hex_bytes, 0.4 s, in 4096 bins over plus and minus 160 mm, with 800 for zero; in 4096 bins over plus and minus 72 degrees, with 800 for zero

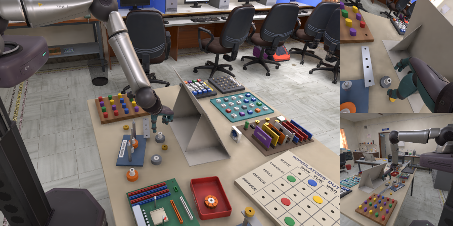R -20 661 846, 0 100 0, 56 0 83, 64, tips 15 7 124, 24 86 126, 6 86 125, -10 40 66, -21 39 59. Camera 749, 2 57 82, 100 -4 0

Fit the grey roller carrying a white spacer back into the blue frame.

80480789C7F98007E954A800800800800800800800800800800800800800800800
